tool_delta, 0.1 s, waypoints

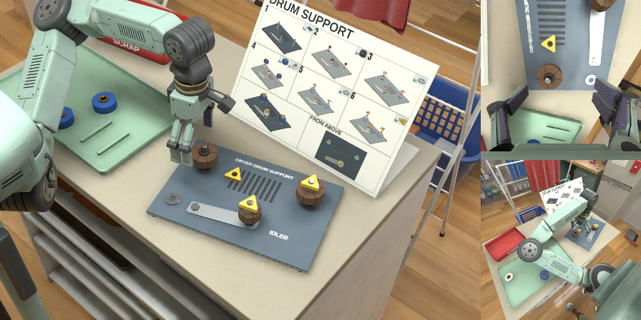R -88 869 865, 0 100 -1, -41 -1 -91, 108. Base. Camera 980, 0 73 68, 100 0 0

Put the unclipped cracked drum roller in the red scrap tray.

R505475507501500500500 B501500500
